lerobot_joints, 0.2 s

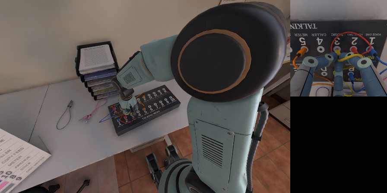R joints -24 12 114 -7 44 -38, 375 168 854, 0 -1 -100, 39 92 -1, 5, tips 0 -11 147, 8 5 147, -9 5 147. Torso joints 150. Base. Camera 54 184 1394, 58 -21 -79, -34 -94 0
{"j1.pos": -23.8, "j2.pos": 12.0, "j3.pos": 113.5, "j4.pos": -7.0, "j5.pos": 44.4, "j6.pos": -38.3, "grip.pos": 3, "thumb_x.pos": 0.0, "thumb_y.pos": -11.1, "thumb_z.pos": 147.1, "index_x.pos": 7.6, "index_y.pos": 5.3, "index_z.pos": 147.0, "middle_x.pos": -9.2, "middle_y.pos": 5.3, "middle_z.pos": 147.1, "t1.pos": 150.0, "forward.pos": 0.0, "left.pos": 0.0, "turn_left.pos": 0.0}

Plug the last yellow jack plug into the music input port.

{"j1.pos": -23.0, "j2.pos": 12.5, "j3.pos": 113.0, "j4.pos": -6.8, "j5.pos": 44.4, "j6.pos": -39.2, "grip.pos": 0, "thumb_x.pos": 0.0, "thumb_y.pos": -4.1, "thumb_z.pos": 143.1, "index_x.pos": -0.4, "index_y.pos": 0.3, "index_z.pos": 142.0, "middle_x.pos": -0.2, "middle_y.pos": 0.3, "middle_z.pos": 142.1, "t1.pos": 150.0, "forward.pos": 0.0, "left.pos": 0.1, "turn_left.pos": 0.0}
